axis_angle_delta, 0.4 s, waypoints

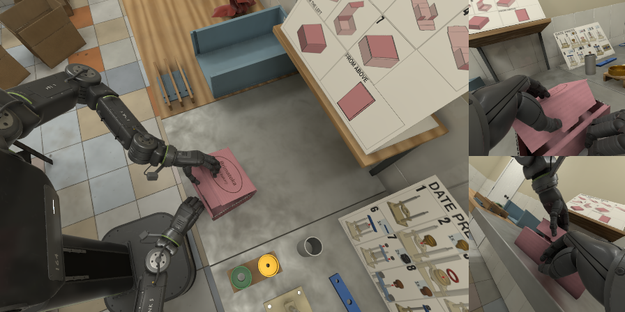R 383 36 845, 41 51 -76, 63 44 64, 4, tips 12 31 104, 17 48 105, 4 48 105, -10 48 102, -23 50 92. L 450 76 914, 25 -50 -83, -95 1 -30, 50, tips 14 -9 105, 18 -68 105, 3 -76 105, -10 -88 102, -23 -71 91. Base. Camera 464 -192 1641, 12 38 -92, 94 -34 -2

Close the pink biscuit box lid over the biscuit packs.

right position: 0.0 0.0 0.0; gripper: 0.5; thumb: 0.0 0.0 0.0; index: 0.0 -0.1 0.0; middle: 0.0 0.0 0.0; ring: 0.0 0.0 0.0; little: 0.0 0.0 0.0
left position: -0.7 -0.2 -1.4; rotation: -0.05 -1.00 -0.01 6.0; gripper: 3.8; thumb: -0.1 -0.7 -0.1; index: 0.0 0.6 -0.1; middle: 0.0 0.4 0.0; ring: 0.0 0.1 0.0; little: 0.0 0.3 0.0
base: 0.0 0.0 0.0
